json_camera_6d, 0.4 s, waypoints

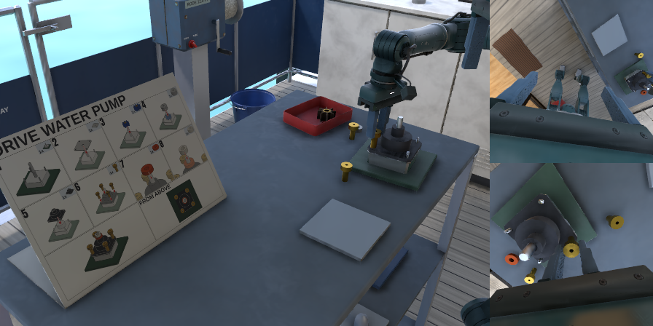R 315 -78 1163, -1 85 53, -82 30 -50, 26. L 333 -117 651, -1 85 53, -9 -53 85, 110. Base. Camera 1510, 1 -85 -53
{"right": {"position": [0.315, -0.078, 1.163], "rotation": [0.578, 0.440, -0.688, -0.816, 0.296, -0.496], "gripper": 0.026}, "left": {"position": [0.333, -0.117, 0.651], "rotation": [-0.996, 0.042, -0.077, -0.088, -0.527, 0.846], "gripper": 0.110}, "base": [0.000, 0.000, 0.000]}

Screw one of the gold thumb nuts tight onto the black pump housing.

{"right": {"position": [0.316, -0.078, 1.163], "rotation": [-0.348, 0.490, -0.799, -0.938, -0.192, 0.290], "gripper": 0.016}, "left": {"position": [0.333, -0.117, 0.651], "rotation": [-0.996, 0.042, -0.077, -0.088, -0.527, 0.845], "gripper": 0.110}, "base": [0.000, 0.000, 0.000]}
